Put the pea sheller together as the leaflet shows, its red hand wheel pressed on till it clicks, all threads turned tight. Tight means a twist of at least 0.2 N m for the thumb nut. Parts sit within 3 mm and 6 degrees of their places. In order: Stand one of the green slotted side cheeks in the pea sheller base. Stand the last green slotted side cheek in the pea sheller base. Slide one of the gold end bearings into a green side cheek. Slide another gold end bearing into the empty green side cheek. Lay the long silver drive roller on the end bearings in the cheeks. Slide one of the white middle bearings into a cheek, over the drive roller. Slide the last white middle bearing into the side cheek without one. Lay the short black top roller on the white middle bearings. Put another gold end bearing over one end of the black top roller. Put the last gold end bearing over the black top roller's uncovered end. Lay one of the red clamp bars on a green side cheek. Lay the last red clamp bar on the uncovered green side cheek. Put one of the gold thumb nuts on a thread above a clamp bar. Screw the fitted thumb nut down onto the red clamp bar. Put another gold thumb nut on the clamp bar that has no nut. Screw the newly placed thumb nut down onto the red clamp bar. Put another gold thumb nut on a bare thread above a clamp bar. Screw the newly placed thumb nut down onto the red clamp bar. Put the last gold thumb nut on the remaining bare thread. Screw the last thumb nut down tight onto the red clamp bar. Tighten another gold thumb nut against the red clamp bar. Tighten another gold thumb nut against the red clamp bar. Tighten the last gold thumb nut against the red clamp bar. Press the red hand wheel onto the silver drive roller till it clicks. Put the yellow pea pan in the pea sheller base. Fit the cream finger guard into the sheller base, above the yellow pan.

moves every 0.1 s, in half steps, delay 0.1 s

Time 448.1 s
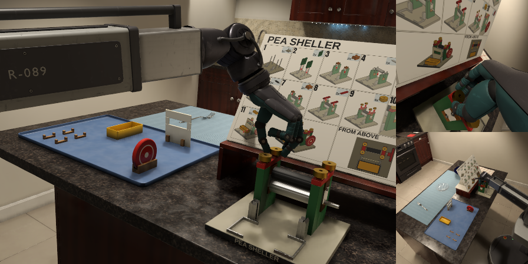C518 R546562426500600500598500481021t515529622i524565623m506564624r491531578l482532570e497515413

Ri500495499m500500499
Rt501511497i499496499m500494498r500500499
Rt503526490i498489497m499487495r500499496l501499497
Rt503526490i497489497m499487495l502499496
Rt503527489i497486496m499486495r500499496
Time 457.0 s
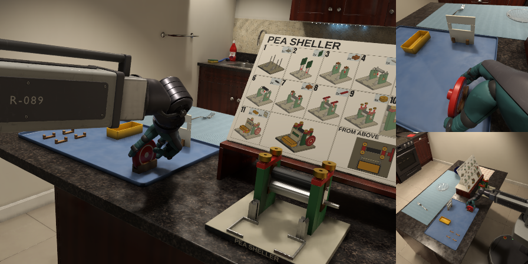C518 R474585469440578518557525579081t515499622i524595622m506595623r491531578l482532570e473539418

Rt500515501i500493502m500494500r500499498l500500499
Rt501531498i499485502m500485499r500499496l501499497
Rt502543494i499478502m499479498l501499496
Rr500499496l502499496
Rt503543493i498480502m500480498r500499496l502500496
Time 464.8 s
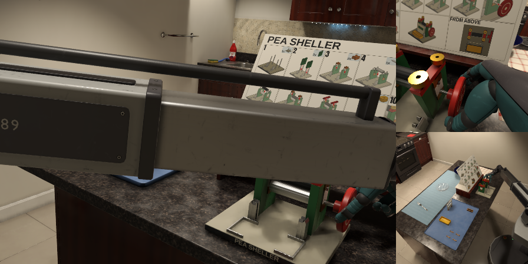C518 R575578396455583533562502579076t515501622i524594622m505591623r492528570l484529562e558537355

R491500509
R491500509
R492500507
R492498507
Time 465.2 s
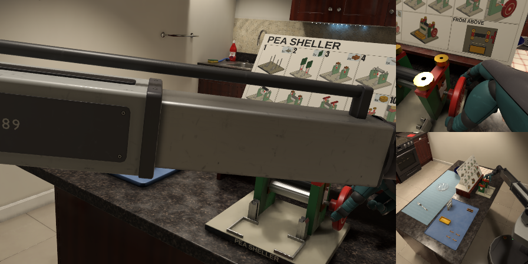C518 R573578397455583533562502578076t513501622i524594622m505591623r492528570l484529562e556537356

R492500507
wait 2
R498500502
R504500498
R508500495
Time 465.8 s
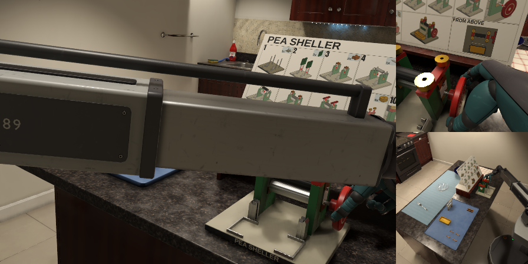C518 R573578397455583533562503578076t513502622i523594622m505592623r492528570l484529562e555537356

R511500493
hold
hold
Rl500500502
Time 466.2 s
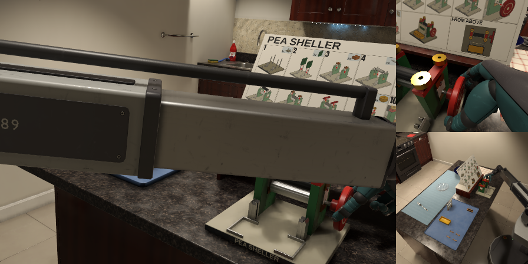C518 R574578396455583533562502579074t516501623i525594622m505587623r492528570l484529562e557537355

hold
hold
R500498502
R496498504
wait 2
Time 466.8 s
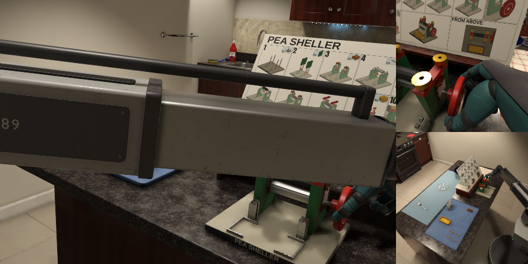C518 R574578396455583533562502578074t515502623i525594622m505587623r492528569l483528563e556537355

hold
Rt501515500i499494501m501496500r500500499l500500501
Rt501500500i501500500m500499500r500500501l501500500
Rt500499500i500501500m500501500r499500500l501500500
Rr500500499l501500500
Rt499500500i499500500m500502500r500500499
Rt500499500i499501500m500502500
Rt500496500i500504499m500507500r500500501l500500501
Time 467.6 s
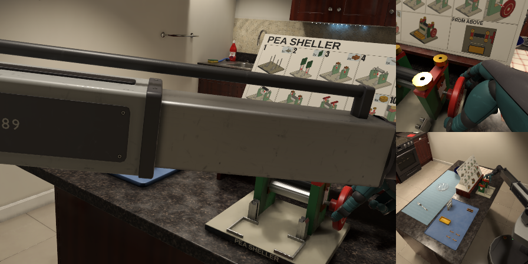C518 R574578397455583533562502578078t515499622i525596621m504588623r492528569l482528563e556537355

Rt500493500i499508498m501515500r500501503l500501502
Rt500492499m502521499l500503506
Rm502513500r499501503l501502505
Rt500497500m501504500r499501503
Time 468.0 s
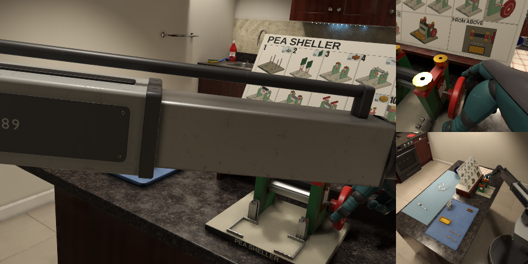C518 R573578397455583533562502579093t515492622i524603619m506605622r492529572l482530566e556537356

Rm500498500r499501503l501501502
Rr500501503
Rm500499500r500501503
Rl500501501
Rl500501501
Rl500501501
R500494502l500501501
R500482502l500501501
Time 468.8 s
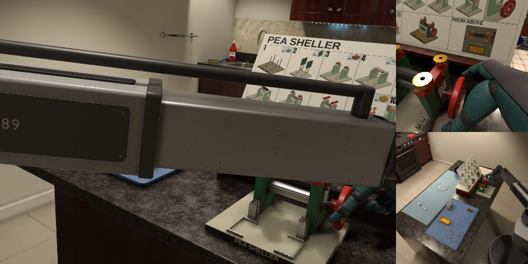C518 R573578397455583533562502579093t515489622i524604619m506605623r492531578l482531570e556537356

R500472502
R500470500
R500476500
hold
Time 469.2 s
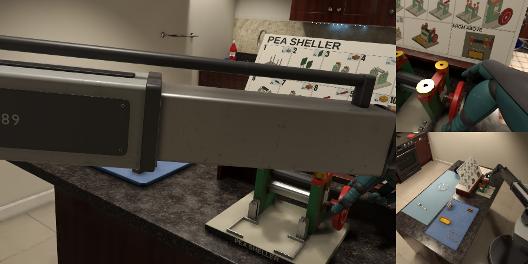C518 R573573397455583533562502579093t515489622i524604619m506605623r492531578l482532570e556533356

hold
hold
hold
R498478506500496498500t500502500i500498501m500497500
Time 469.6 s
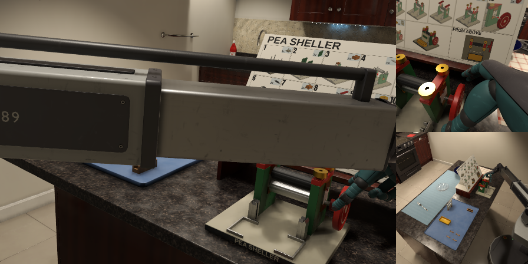C518 R573572397455583533562502579093t515489622i524604619m506605623r492531578l482532570e556531356

R495452510500492496500t500506500i500495502m500494501
R480426528499484492500t500509500i500492502m500491500
R463416545497478490500t500510500i500491503m500490500
R447422564497472488500t500503501i499498501m500498500r500500499
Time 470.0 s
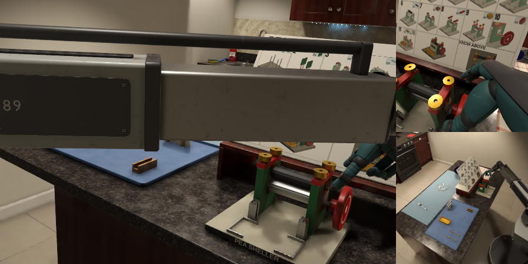C518 R571561400456585529555500583086t515497622i524597621m506598623r492531578l482532570e556524358

R438438577499472488500t501519500i499489502m500489500r500499497l501500498
R428458586499472486500t500501500i500497501m500498500r499500500l500500501
R425470588499472486500t500500499m500498500l500500501
R423482590501472488500r500500501
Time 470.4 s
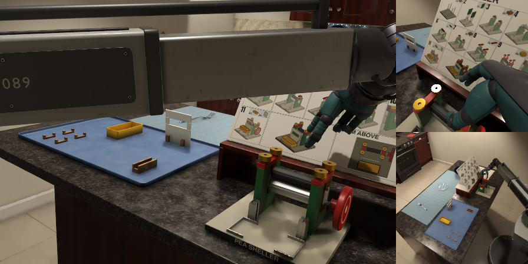C518 R557550416460590519538497593069t515507623i524590623m506591623r491531578l482532570e547511373

R423488592501472488500t500498499
R425496592501474490500
R423500592501476490500
R423506590503476490500
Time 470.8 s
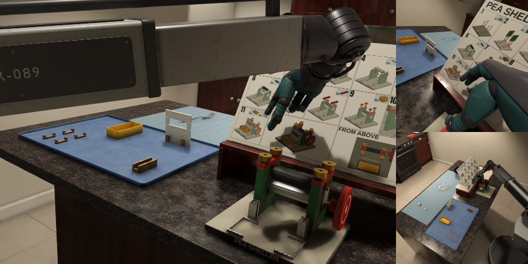C518 R541548434465593511518495598074t515503622i524592622m506592623r491531578l482532570e535507391

R423508588503476490500
R423510590503476490500
R425512590501476490500
R425516590501476492500
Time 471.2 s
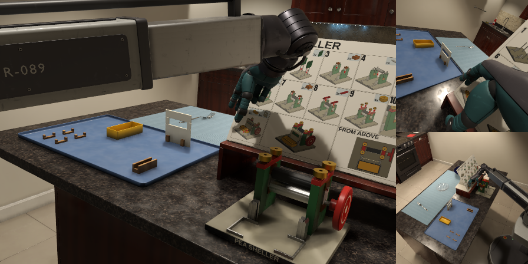C518 R525549453471596507500493600074t515503622i524592622m506592623r491531578l482532570e522508408

R425518588503478492500
R422520586503478492500
R422522586503478492500
R427524588501478492500
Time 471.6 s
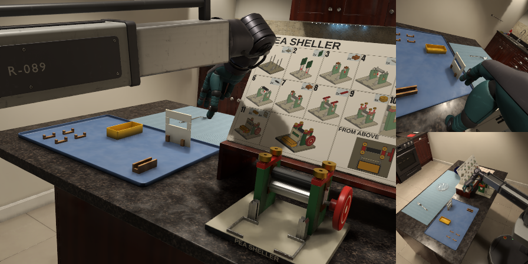C518 R508553471477597504483492598074t515503622i524592622m506592623r491531578l482532570e510510426

R427524588501478492500
R427524588504478494500
R424526586504476494500
R426528586502476494500
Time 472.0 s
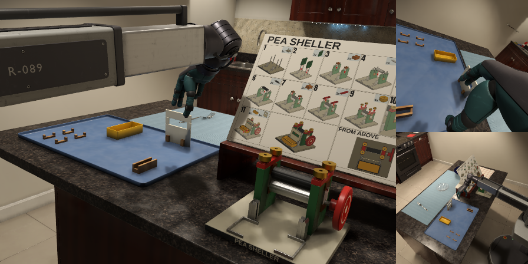C518 R493559489482598501467493594074t515503622i524592622m506592623r491531578l482532570e498514444

R426528586502476494500
R426530584504478494500
R426532584504478494500
R426532584502476494500
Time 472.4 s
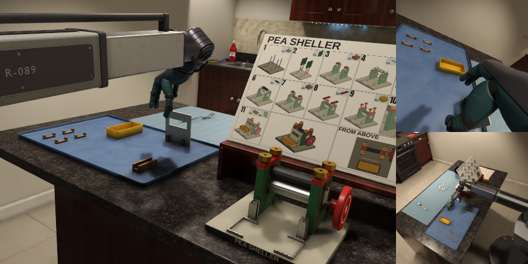C518 R477565507487599499451494587074t515503622i524592622m506592623r491531578l482532570e487518463

R428532584502474494500
R430534582504474494500
R428538584504474494500
R430540582503472492500
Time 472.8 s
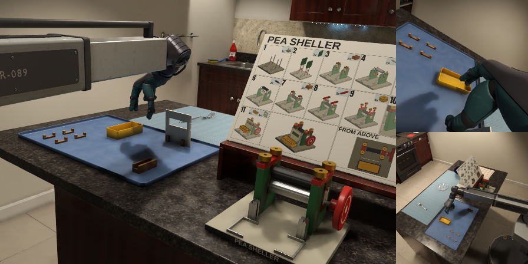C518 R461572525492600498435497576074t515503622i524592622m506592623r491531578l482532570e475523483

R434540575503470492500
R448534556506472494500
R469526537506476496500
R487514515504486498500
